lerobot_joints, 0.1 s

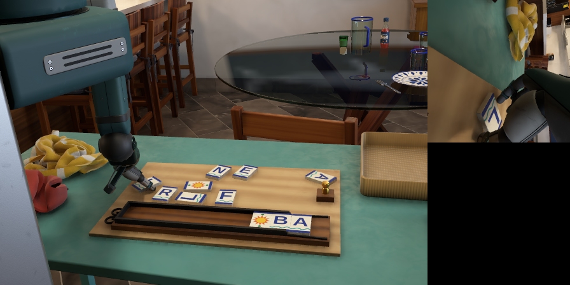R joints -41 96 89 -55 -50, 445 318 22, 58 -11 -81, 19 98 0, 37, tips 14 11 124, 15 83 125, 6 43 74. Torso joints 943. Base. Camera -256 -573 590, 68 62 -39, 65 -76 -7
{"j1.pos": -41.4, "j2.pos": 95.6, "j3.pos": 89.3, "j4.pos": -54.7, "j5.pos": -50.1, "grip.pos": 38, "thumb_x.pos": 14.4, "thumb_y.pos": 11.2, "thumb_z.pos": 124.2, "index_x.pos": 15.0, "index_y.pos": 82.5, "index_z.pos": 125.4, "middle_x.pos": 6.1, "middle_y.pos": 43.3, "middle_z.pos": 73.7, "t1.pos": 942.9, "forward.pos": 0.0, "left.pos": 0.0, "turn_left.pos": 0.0}

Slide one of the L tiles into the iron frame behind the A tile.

{"j1.pos": -41.3, "j2.pos": 93.7, "j3.pos": 91.0, "j4.pos": -53.5, "j5.pos": -48.3, "grip.pos": 36, "thumb_x.pos": 15.4, "thumb_y.pos": 15.2, "thumb_z.pos": 124.2, "index_x.pos": 15.0, "index_y.pos": 79.5, "index_z.pos": 125.4, "middle_x.pos": 6.1, "middle_y.pos": 43.4, "middle_z.pos": 74.1, "t1.pos": 943.0, "forward.pos": 0.1, "left.pos": 0.0, "turn_left.pos": 0.0}
